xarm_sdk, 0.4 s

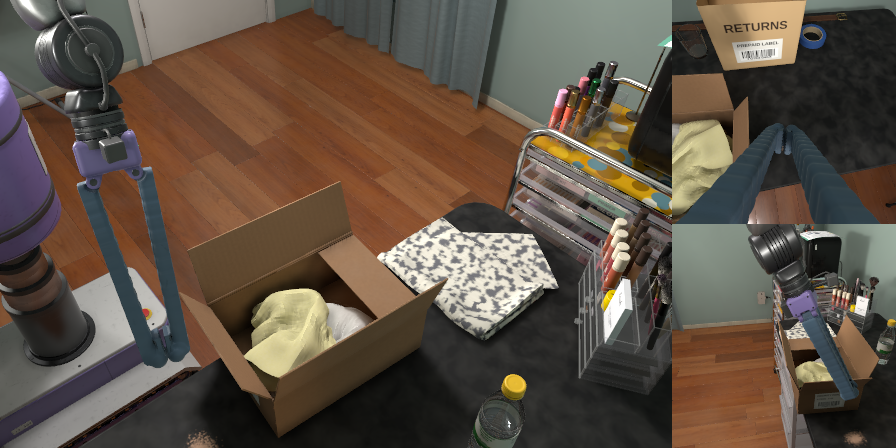R 99 -742 227, -15 -45 -88, -96 29 1, 0. Camera -23 -1268 949, 46 55 -70, 77 -64 1
arm.set_servo_cartesian([99.2, -741.5, 227.4, 179.3, -28.4, -106.3])
arm.set_gripper_position(0)

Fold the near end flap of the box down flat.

arm.set_servo_cartesian([92.9, -742.7, 171.1, 179.8, -28.3, -106.6])
